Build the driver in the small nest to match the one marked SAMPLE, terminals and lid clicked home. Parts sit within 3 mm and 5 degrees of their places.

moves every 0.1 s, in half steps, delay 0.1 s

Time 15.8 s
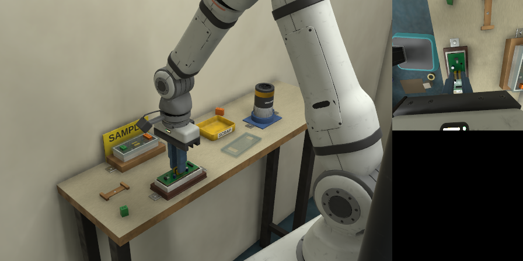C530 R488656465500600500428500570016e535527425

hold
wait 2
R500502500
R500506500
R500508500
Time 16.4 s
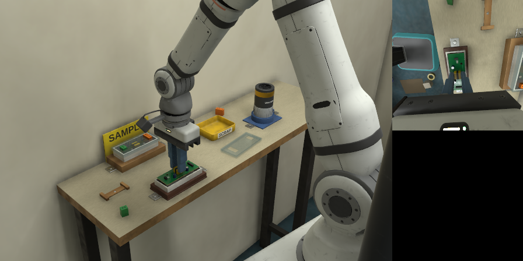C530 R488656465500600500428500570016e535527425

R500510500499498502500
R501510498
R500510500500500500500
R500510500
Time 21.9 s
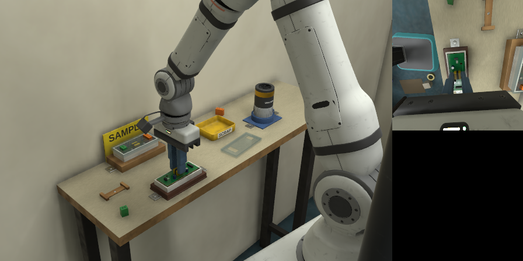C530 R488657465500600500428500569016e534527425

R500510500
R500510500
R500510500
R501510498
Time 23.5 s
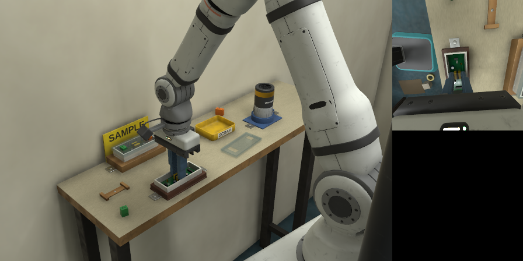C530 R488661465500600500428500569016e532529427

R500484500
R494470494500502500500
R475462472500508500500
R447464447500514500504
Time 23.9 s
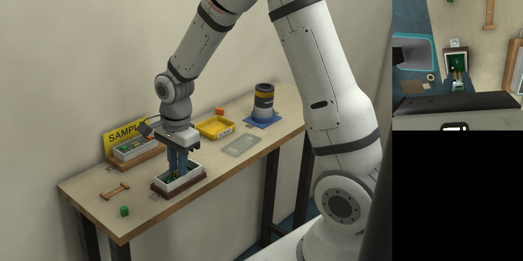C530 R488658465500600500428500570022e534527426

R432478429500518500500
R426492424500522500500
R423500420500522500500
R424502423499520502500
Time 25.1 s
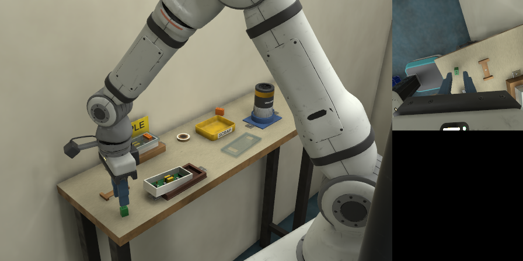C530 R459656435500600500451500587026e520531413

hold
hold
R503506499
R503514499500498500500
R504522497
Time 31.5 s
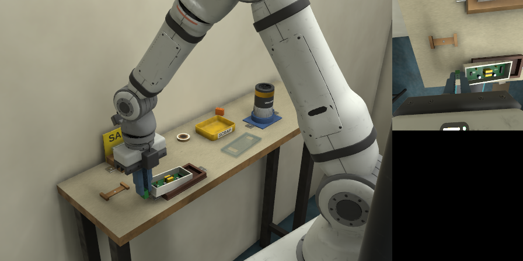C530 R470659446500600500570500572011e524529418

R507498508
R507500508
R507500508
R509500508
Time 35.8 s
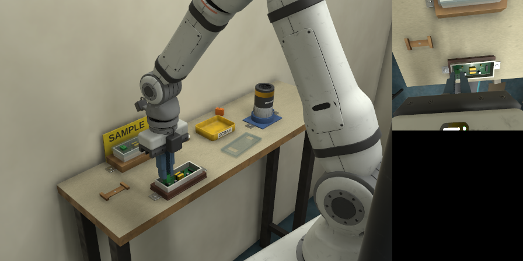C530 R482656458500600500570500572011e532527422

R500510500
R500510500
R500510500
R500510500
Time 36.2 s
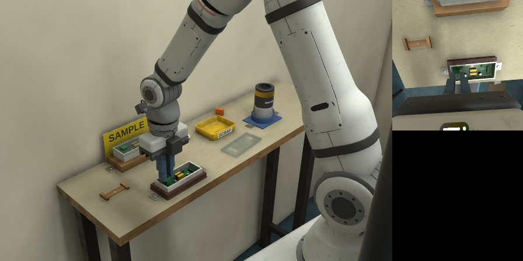C530 R482658458500600500570500572011e531528423

R500510500
R500510500
R500514500
R500518500
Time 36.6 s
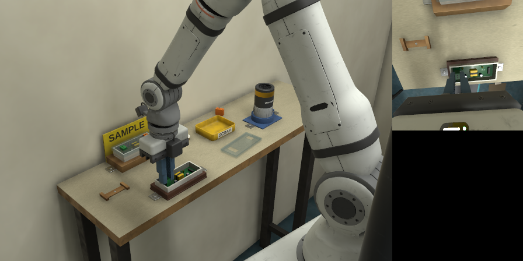C530 R482659458500600500570500572011e530528423

R501522498
hold
R499502502
R500502500
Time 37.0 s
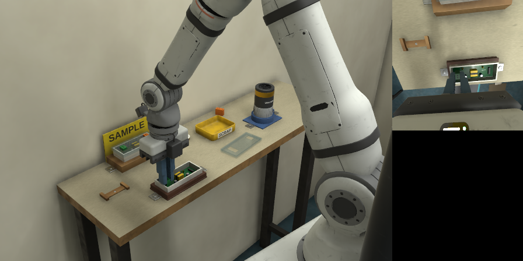C530 R482660458500600501570500571011e529528424

R500502500
hold
hold
hold
R501502498500500500510
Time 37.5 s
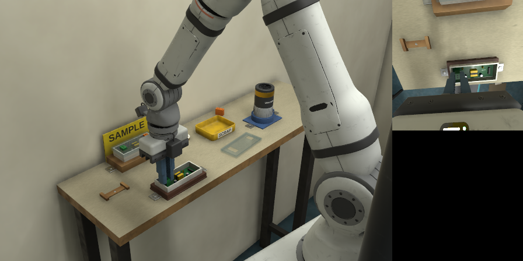C530 R482660458500600500570500572011e530528424

R503502499500498500507
hold
hold
hold
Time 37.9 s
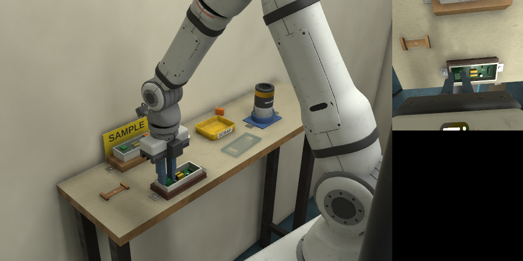C530 R482660458500600500569500572018e530528424

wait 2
R500500500
R500496500
R500486500
R503476506
R514470536500498500500
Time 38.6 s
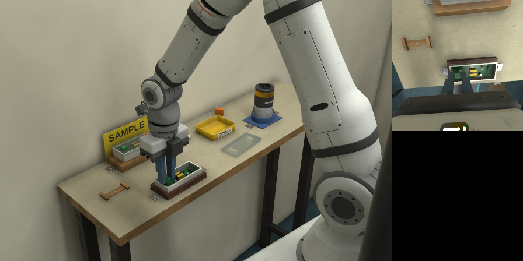C530 R482658458500600500569500572018e530528423

R525472569502494501508
R535482593503492504500
R537492601504490505500
R540498605504490505500
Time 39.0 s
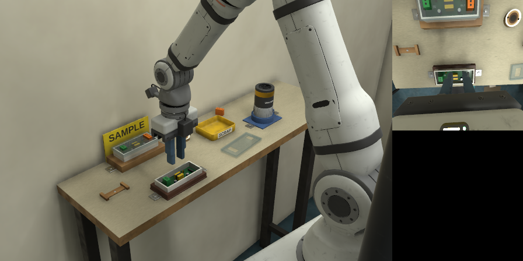C530 R488653473498600501566501575026e535527426

R540502605505490503500
R540500605505490503500
R539500607504490505500
R539500607503490504500
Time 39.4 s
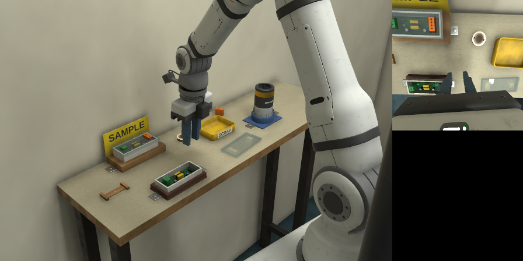C530 R496653496494600504560500580026e539530436

R540500605503490504500
R540500605504490505500
R540500605504490505500
R540500605504490505500
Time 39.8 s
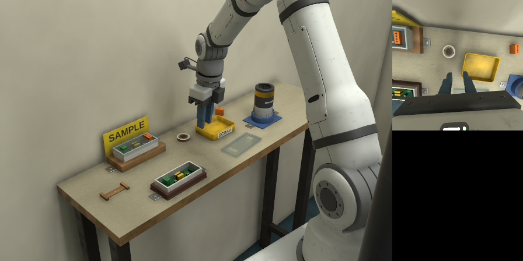C530 R505653518491599505554501584026e542536448

R538500604504492505500
R539500602504492505500
R537500601504490505500
R534504590503492504500
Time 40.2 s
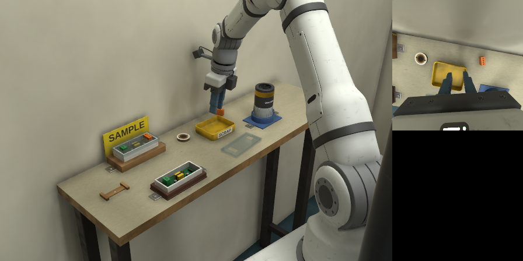C530 R513653541487599506548501588026e546544461

R528510573503494502500
R517514547503496502500
R508514523
R504510509
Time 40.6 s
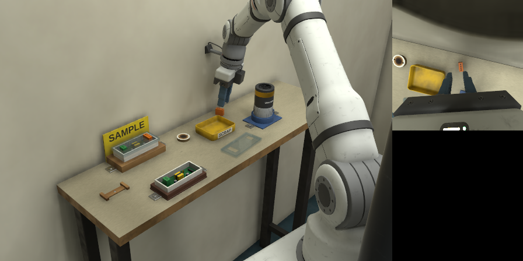C530 R518655554485599507544500590026e549553470

hold
hold
hold
R500500500
hold
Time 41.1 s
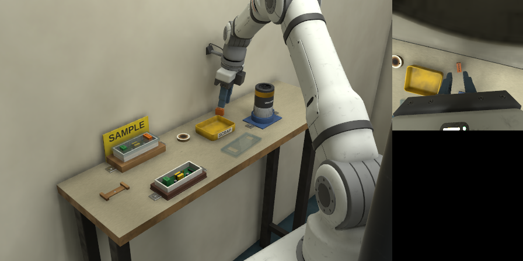C530 R518656555485599508544500590026e549554471

R495504504500498500500
R491510508
R487520511
R486526513
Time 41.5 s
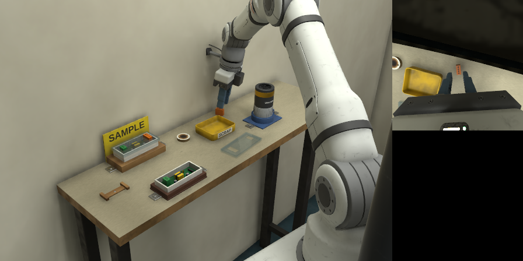C530 R517658556485599507543500590026e548555472

R491524508
R498514503
R501508498
hold
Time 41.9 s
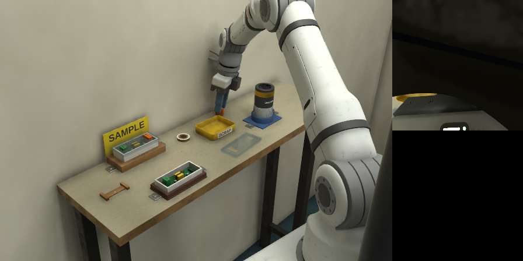C530 R516662557485599507543500590026e547559475

hold
hold
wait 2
R500500500500498500474
hold
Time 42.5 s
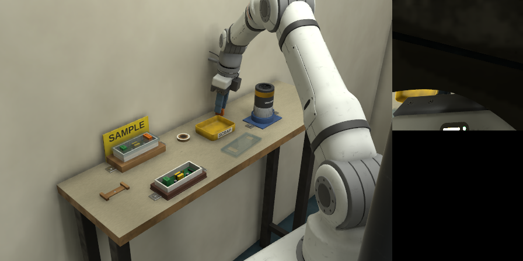C530 R516663557485599507543500590026e547559475

R500500500500500500500
hold
hold
hold
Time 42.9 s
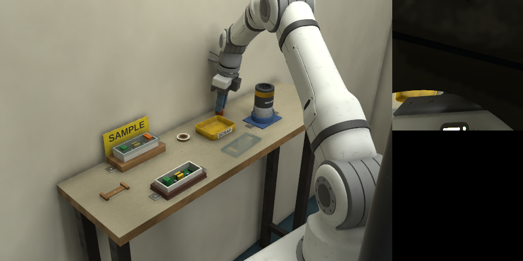C530 R515663557485599507543500590011e547559475

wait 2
R500492500
R500480500
R498462487500502500500
R494444467500504500500
R486440439500506500500
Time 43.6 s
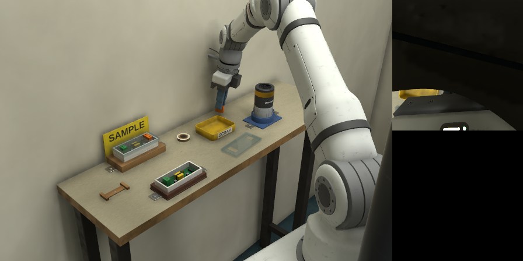C530 R515659557485599507543500590011e547557473

R482454414500508500500
R478476400500510500500
R475490394498512499500
R476498392497512501500
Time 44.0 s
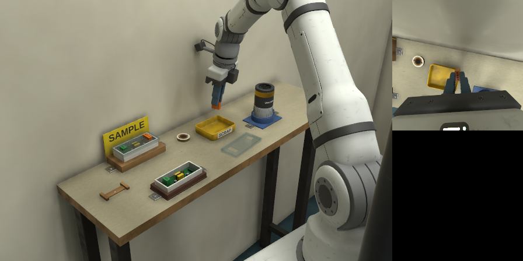C530 R512649540485598509548499587011e547543460

R478500393499512502500
R478500393500512500500
R476498392498512499500
R475500394498510499500
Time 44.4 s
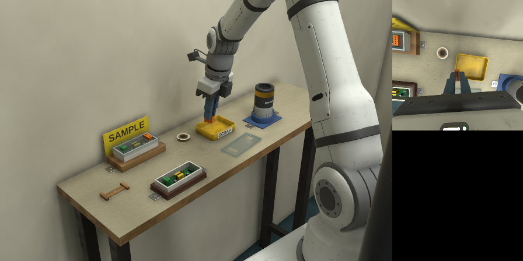C530 R506649517486598511557500582011e546533445

R475500394500510500500
R476500392499512502500
R476500392497512501500
R477502398498510499500
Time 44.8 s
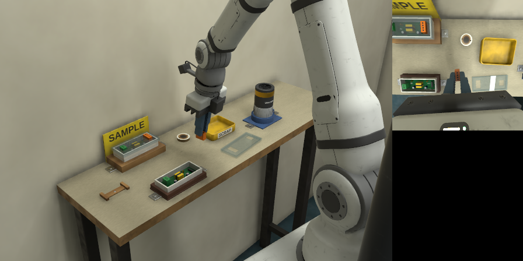C530 R501649494487598512563499577011e545526432

R479504408500510500500
R484510427499508502500
R491524458
R495530484498502499500
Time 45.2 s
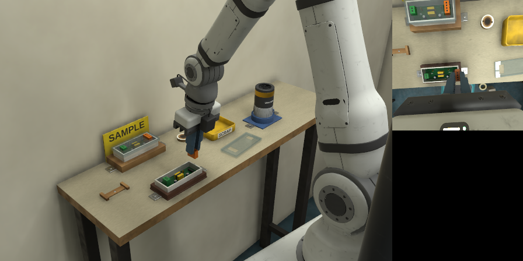C530 R497650475487598513569500573011e545522422

R497526496
R501516498
R503510499
R500504500
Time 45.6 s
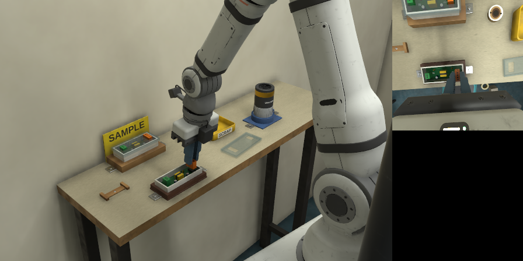C530 R496655472488599512570500572011e542524424

hold
hold
hold
R499500502
R499504502
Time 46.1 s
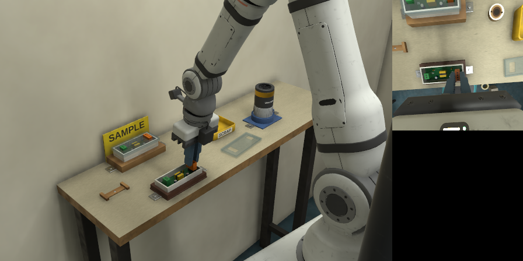C530 R496656472488599512569500572011e542524424

R497508501
R497508501
R499508502
R500510500
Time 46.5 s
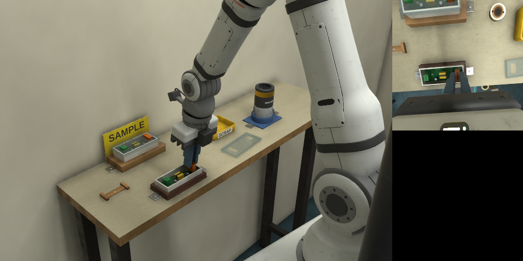C530 R495657473488599512569500572011e541525425

R501512498
R501510498
R500510500
R500514500
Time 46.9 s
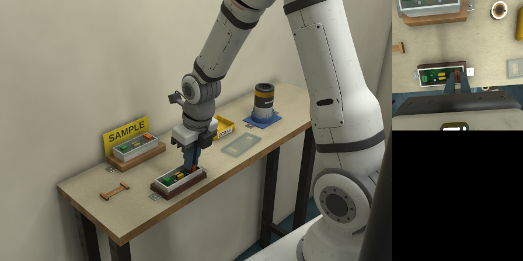C530 R496659473488598512569500572011e540525426

R500518500
R500522500
R500524500
R499502502500500500500
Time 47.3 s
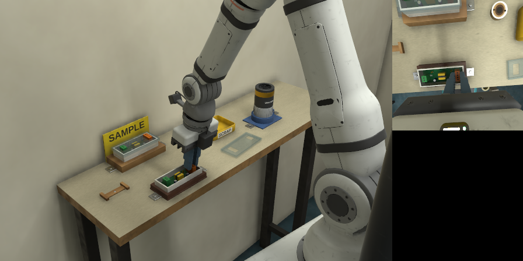C530 R496659473487598513569500572011e540525427

hold
R500502500
hold
hold
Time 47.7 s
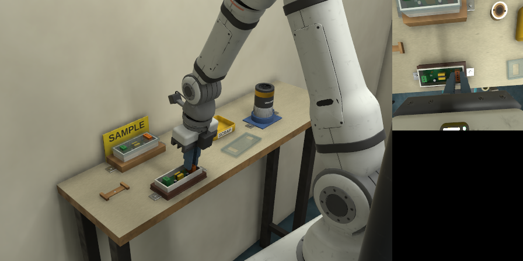C530 R496659473487598513569500572011e540525426

hold
R500502500498500499510
R500502500498500499507
hold
hold
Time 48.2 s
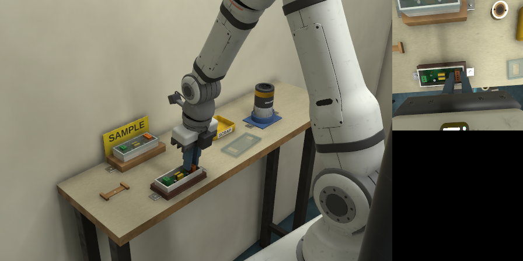C530 R495659473488599512569500572019e540525426

hold
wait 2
R500498500
R500496500
R502488501
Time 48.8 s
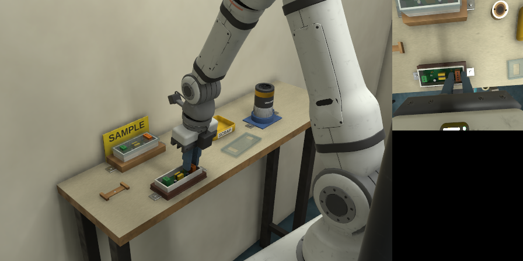C530 R495659473488599512569500572018e540525426

R504478505500504500500
R520472518498522499500
R535474536497540496540
R544484548496554495540
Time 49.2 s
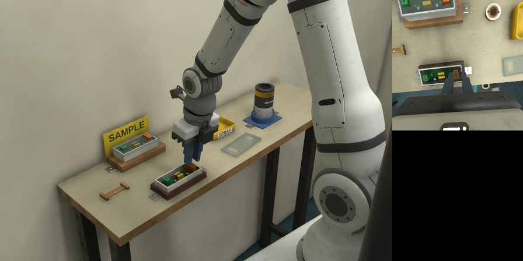C530 R497655474489599512574500567018e543524425

R549494551495560497540
R551500552493562496540
R551498552493562496535
R549500551494562499500
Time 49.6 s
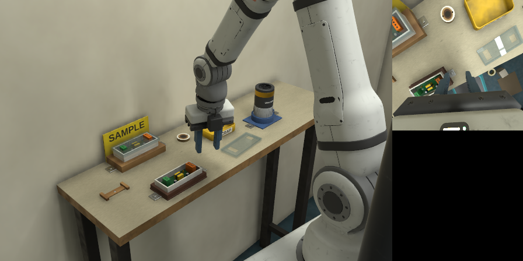C530 R507653485496599511595500531043e545525429

R549500551494562499500
R549500551494562499500
R548500550493560501500
R546500549495560502500
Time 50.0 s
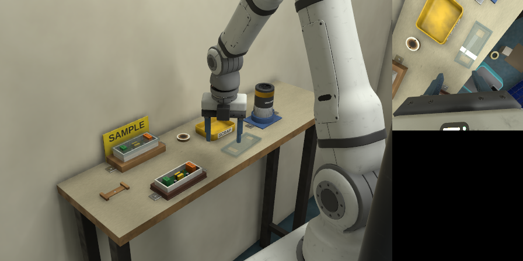C530 R518653496501600506599500485069e548527436

R544502548495558502500
R538506542496550503500
R530512533496538503500
R519514520499524502500
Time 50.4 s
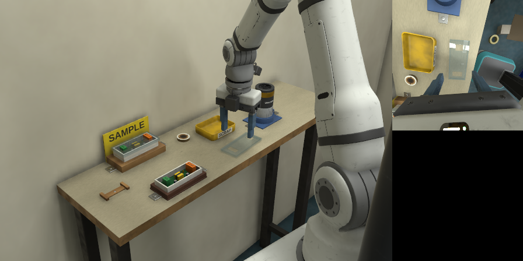C530 R527654506500600501584500446069e551530443

R510514510500512500500
R503508504
R502504501500502500500
hold
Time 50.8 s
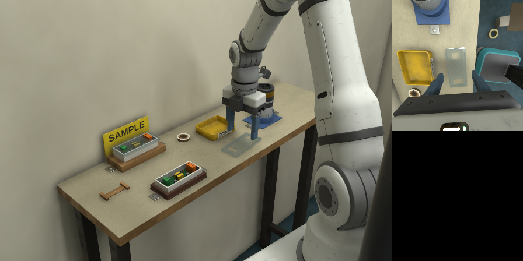C530 R530656509500600500577500436069e552532446

hold
hold
R499510502
R501522503
R501536503
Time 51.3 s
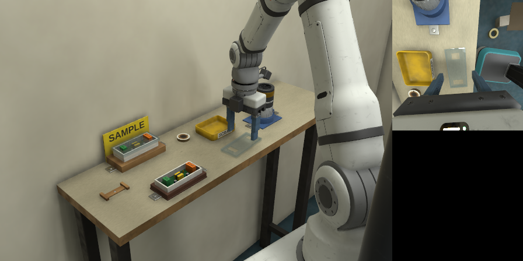C530 R530657509500600500577500436069e552532447

R501542503
R500534500
R500520500
R500508500
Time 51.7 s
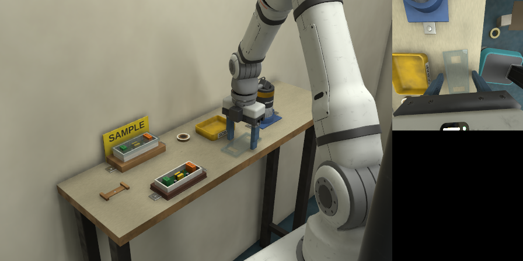C530 R530665509500600500577500436069e550536452

R500504500
hold
hold
hold
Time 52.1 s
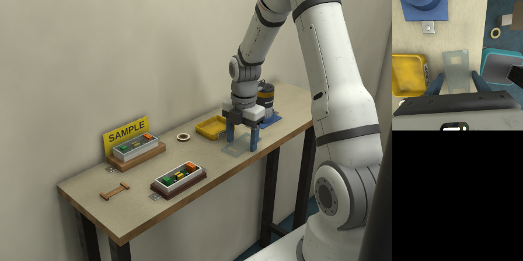C530 R530666509500600500577500436069e550536453

R500500500500500500476
hold
hold
hold
hold
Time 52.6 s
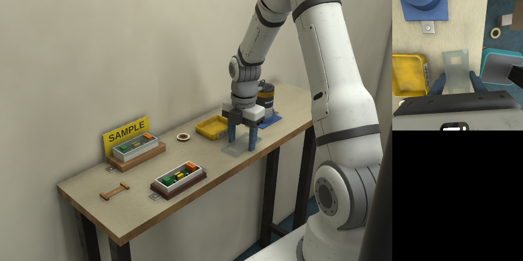C530 R530667509500600500577500436055e550536453

hold
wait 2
R500492500
R500480500
R497458496500492500500
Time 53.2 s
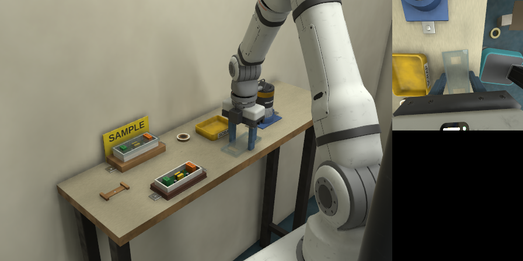C530 R530665509500600500577500436054e550536452

R491436488500478500500
R482432479500462500500
R475452472500448500500
R471476470498438499500
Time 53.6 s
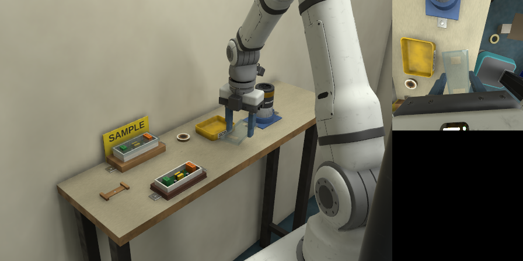C530 R527653506500600500588500453054e551531444

R469490469498436499500
R470496467500436500500
R470498467500436500500
R470500467499436502500
